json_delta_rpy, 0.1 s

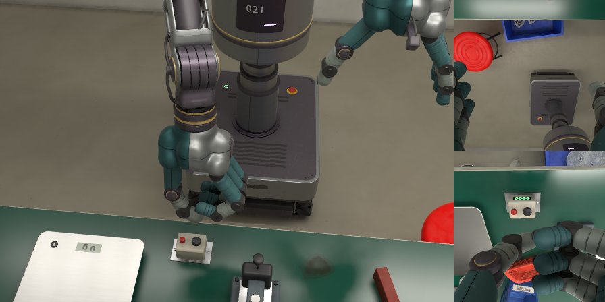R 930 -92 921, 25 0 -97, 1 100 0, 0, tips 0 0 232, 37 17 174, 0 18 173, -37 17 174. L 721 279 1158, 0 0 -100, 0 -100 0, 202, tips 0 120 232, 37 -117 234, 0 -117 234, -37 -117 234. Camera 1573 46 1874, -65 -7 -75, -10 99 0

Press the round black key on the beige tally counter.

{"right": {"position": {"x": 0.2, "y": 0.4, "z": -0.1}, "rotation": {"roll": -0.1, "pitch": -0.2, "yaw": 0.0}}, "left": {"position": {"x": 0.4, "y": -0.5, "z": -0.1}}}
